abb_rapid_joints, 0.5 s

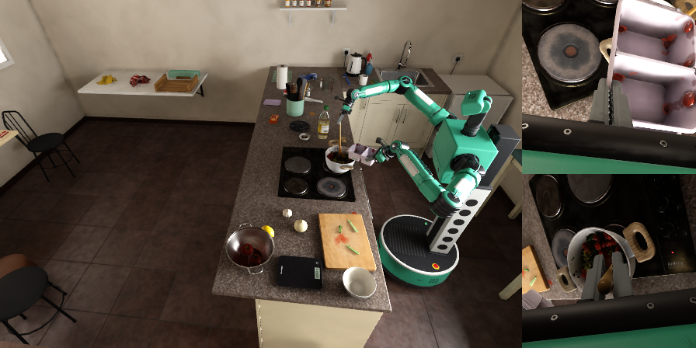R joints 121 30 -121 70 -44 56 31, 773 -162 278, 32 46 -83, 1 -88 -48, 9. L joints 107 61 -89 123 80 -63 -134, 583 201 263, 60 -34 -72, -41 -91 8, 2. Torso joints 630. Base. Camera 835 1632 1305, 21 -73 -65, -97 -25 -3
T_ROB_R: MoveAbsJ [121.2,30.2,-121.4,70.0,-44.4,56.1,30.7], vmax, fine, tool0;
T_ROB_R: g_MoveTo 9.1;
T_ROB_L: MoveAbsJ [107.1,60.5,-88.7,123.0,79.6,-63.3,-134.4], vmax, fine, tool0;
T_ROB_L: g_MoveTo 2.3;
Set_torso [629.8];
Set_base [0.0,0.0,0.0];

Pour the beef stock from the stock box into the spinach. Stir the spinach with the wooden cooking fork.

T_ROB_R: MoveAbsJ [117.1,30.6,-118.5,73.5,-43.3,47.5,32.7], vmax, fine, tool0;
T_ROB_R: g_MoveTo 0.4;
T_ROB_L: MoveAbsJ [107.1,60.7,-88.6,123.2,79.7,-63.2,-134.3], vmax, fine, tool0;
T_ROB_L: g_MoveTo 0.0;
Set_base [0.0,-0.1,0.0];
